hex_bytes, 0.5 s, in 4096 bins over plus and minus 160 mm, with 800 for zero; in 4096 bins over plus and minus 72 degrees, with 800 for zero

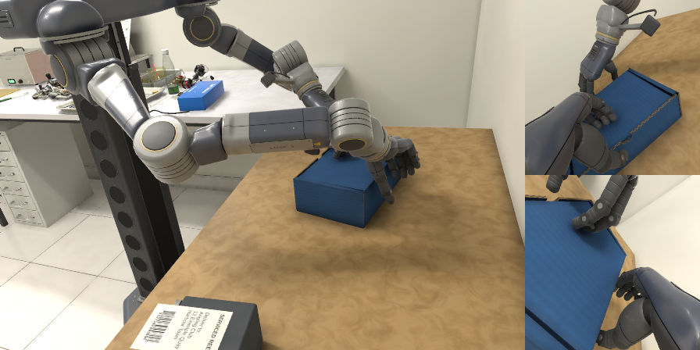R 216 428 716, 32 95 1, 44 -16 88, 64, tips 15 7 125, 21 87 125, 4 86 125, -13 87 121, -27 89 109. L 101 396 840, -2 98 -20, -67 13 73, 48, tips 15 -15 125, 21 -78 126, 5 -80 125, -12 -79 122, -27 -81 110. Base. Camera 1246, -6 46 88, 99 12 0

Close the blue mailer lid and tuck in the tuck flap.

8008017F18008008005548008008008008008008008008008008008008008008008047FC7FB8008008008188008008008008008007F980D80D800800800800800800800800800
